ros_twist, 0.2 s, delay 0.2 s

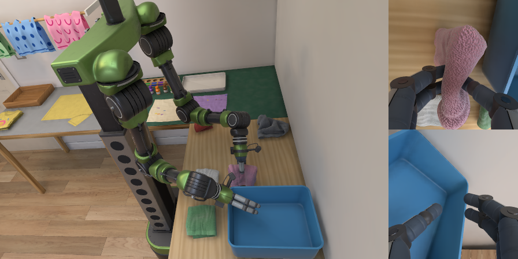R 467 -388 201, 88 -19 -43, 23 -63 74, 30, tips 0 -24 146, 12 23 147, -12 23 146. L 433 -157 129, 0 -8 -100, 0 -100 8, 7, tips 0 13 144, 12 -12 146, -12 -12 145. Base. Camera 446 -897 1062, -18 73 -66, 98 9 -17

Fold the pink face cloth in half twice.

right_twist: {linear: {x: 0.000, y: 0.000, z: 0.000}, angular: {x: 0.00, y: 0.00, z: 0.00}}
right_gripper: {position: 0.030}
right_thumb: {thumb_x: 0.000, thumb_y: 0.000, thumb_z: 0.000}
right_index: {index_x: 0.000, index_y: 0.000, index_z: 0.000}
right_middle: {middle_x: 0.000, middle_y: 0.000, middle_z: 0.000}
left_twist: {linear: {x: -0.029, y: -0.034, z: -0.016}, angular: {x: -0.03, y: 0.00, z: 0.01}}
left_gripper: {position: 0.000}
left_thumb: {thumb_x: 0.000, thumb_y: 0.000, thumb_z: 0.000}
left_index: {index_x: 0.000, index_y: 0.000, index_z: 0.000}
left_middle: {middle_x: 0.000, middle_y: 0.000, middle_z: 0.000}
cmd_vel: {linear: {x: 0.000, y: 0.000}, angular: {z: 0.00}}
